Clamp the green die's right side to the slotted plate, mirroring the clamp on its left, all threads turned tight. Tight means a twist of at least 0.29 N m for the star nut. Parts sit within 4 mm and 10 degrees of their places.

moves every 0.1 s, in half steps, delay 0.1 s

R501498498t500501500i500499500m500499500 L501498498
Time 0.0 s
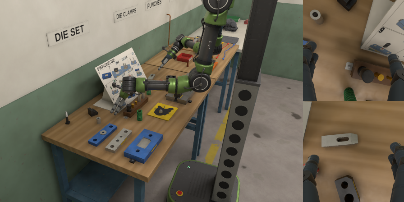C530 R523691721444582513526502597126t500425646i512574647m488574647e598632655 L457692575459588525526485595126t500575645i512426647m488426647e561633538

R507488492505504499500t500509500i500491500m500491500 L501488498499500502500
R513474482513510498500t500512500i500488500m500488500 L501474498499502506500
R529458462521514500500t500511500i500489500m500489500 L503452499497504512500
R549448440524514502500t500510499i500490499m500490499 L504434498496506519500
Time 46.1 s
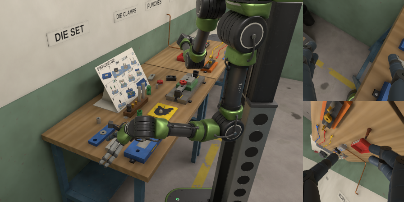C530 R580663745519565573419552475056t500463646i512536647m488536647e565639614 L459676457433574498496500600126t500575645i512426647m488426647e579648465

R396458534518438457500
R386468528515436458500
R381478521513436459500
R375490512508434458500
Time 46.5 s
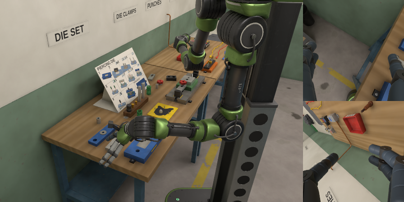C530 R560657751505555584450574455056t500463646i512536647m488536647e563640611 L459676457433574498496500600126t500575645i512426647m488426647e579648465

R370500505504434458500
R368514497499434458500
R367522489496434459500
R372534481494434459500
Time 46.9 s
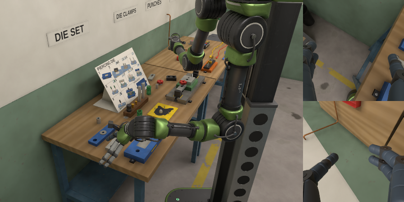C530 R536659751486555582492582443056t500463646i512536647m488536647e561640611 L459676457433574498496500600126t500575645i512426647m488426647e579648465

R376542471489434459500
R387550464487434460500
R395558457482436459500
R408564451478438459500
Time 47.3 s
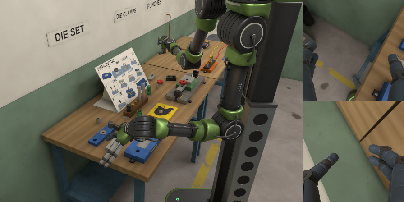C530 R514668745471567569536574443056t500463646i512536647m488536647e559638614 L459676457433574498496500600126t500575645i512426647m488426647e579648465

R418570445474440457500
R434572438472442456500
R449574433468444456500
R469570431464448455500
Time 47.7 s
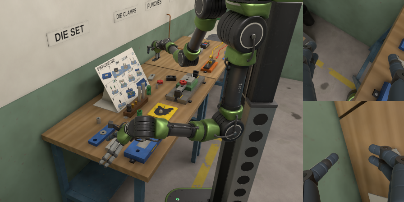C530 R500682735472584545572550452056t500463646i512536647m488536647e556635619 L459676457433574498496500600126t500575645i512426647m488426647e579648465

R484566428459450455500
R503562423455456455500
R518556422454462457500
R527546430458472464500
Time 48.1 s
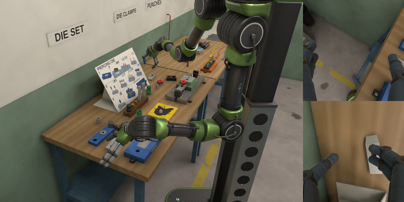C530 R500695721489598515593516467056t500463646i512536647m488536647e551630626 L459676457433574498496500600126t500575645i512426647m488426647e579648465

R528532444469482475500
R520518465481490484500
R510506483
hold
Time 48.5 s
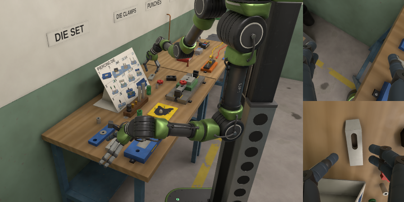C530 R503699714500600501597500474056t500463646i512536647m488536647e550628629 L459676457433574498496500600126t500575645i512426647m488426647e579648465

R502498497
hold
R503500499t500504500i500496500m500496500
R503514499t500507499i500495499m500495499
R503530499499502502500t500503500i500497500m500497500
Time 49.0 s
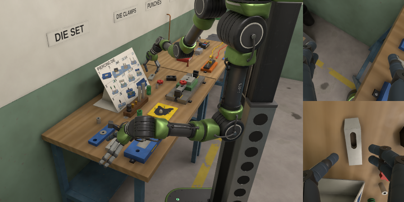C530 R503700713500600501597500474050t500466646i512533646m488533647e550627629 L459676457433574498496500600126t500575645i512426647m488426647e579648465

R501540498t500508498i500494499m500494499
R500542500t500499500i500500501m500500501
R500540500500500500500
R501536498t500503501i500497500m500497500
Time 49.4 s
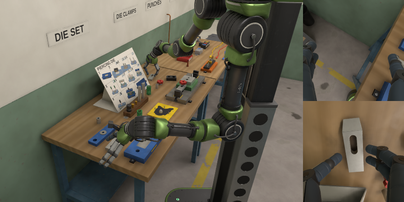C530 R503708714500600500596500473046t500468645i512531647m488531647e549625632 L459676457433574498496500600126t500575645i512426647m488426647e579648465

R502522497t500507501i500493500m500493500
R504510498t500507499i500494499m500493499
Rt500502500i500497500m500497500
Rt500505500i500501500m500501500
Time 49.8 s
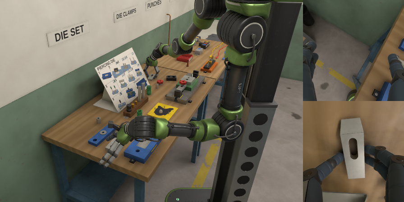C530 R504711714500600500596500473035t500474645i512526646m488526646e548623634 L459676457433574498496500600126t500575645i512426647m488426647e579648465

R501500498t500510497i500492498m500492498
Rt500521492i500484495m500483495
Rt500528486i500476491m500475491
Rt500526488
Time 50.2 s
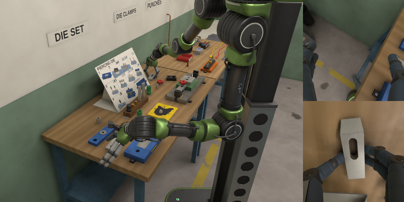C530 R503711714500600500596500473030t500478644i512525646m488525646e548623634 L459676457433574498496500600126t500575645i512426647m488426647e579648465

Rt500526488i500476492m500475492
hold
R501490498e500490500 L501490498e500490500
R501474498e500474500 L501474498e500474500
R501452498e501460498 L501454498e498458499
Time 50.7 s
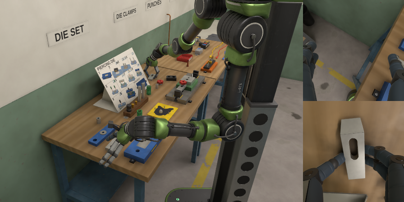C530 R503711713500600499596499473029t500478644i512525646m488525646e548622634 L459676457433574498496500600126t500575645i512426647m488426647e579646465

R503434499e502454497 L504442498e498450499
R504426498e502454492 L505438496e498448499
R504432498e502452497 L505440496e498448499
R502440497e500448500 L502448497e498450499
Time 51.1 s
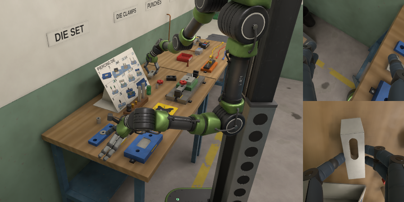C530 R503700714500600500596500473029t500478644i512525646m488525646e549614632 L459665457433574498496500600126t500575645i512426647m488426647e579637465

R501450498e497444505 L501454498e500450500
R501462498e497442510 L501466498e502452501
hold
hold
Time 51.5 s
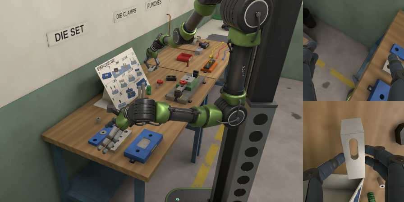C530 R503693714500600500596500473029t500478644i512525646m488525646e548605633 L459658457433574498496500600126t500575645i512426647m488426647e579629465

hold
hold
hold
hold
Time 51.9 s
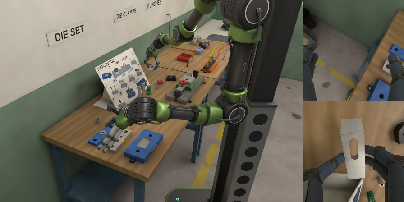C530 R503693714500600500596500473029t500478644i512525646m488525646e548605633 L459658457433574498496500600126t500575645i512426647m488426647e579629465

R505488496500482500500
R510482494501462498500
R523476493502442497500
R538476490504430498500
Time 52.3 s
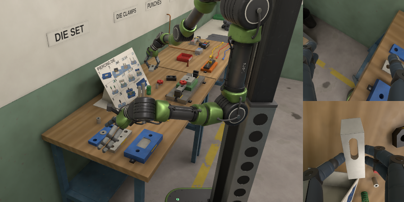C530 R505691713501600500600499492029t500478644i512525646m488525646e549603635 L459658457433574498496500600126t500575645i512426647m488426647e579629465

R554480487504424498500
R568484487505422499500t500525489m500475490
R576488489505420499500
R586492492505420499500
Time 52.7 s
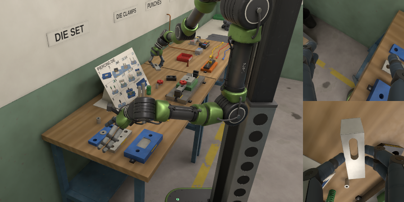C530 R515689711501600505592497539029t500478644i512525646m488525646e553603637 L459658457433574498496500600126t500575645i512426647m488426647e579629465

R591494495506420497500
R596498498506422497500
R599498500509422496500
R603498502509422496500
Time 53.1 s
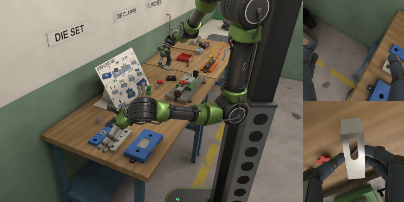C530 R532689712499600510563493577029t500478644i512525646m488525646e558600641 L459658457433574498496500600126t500575645i512426647m488426647e579629465

R602498504510420494500
R602496504510420492500
R600494503510420492500
R598492502511422490500
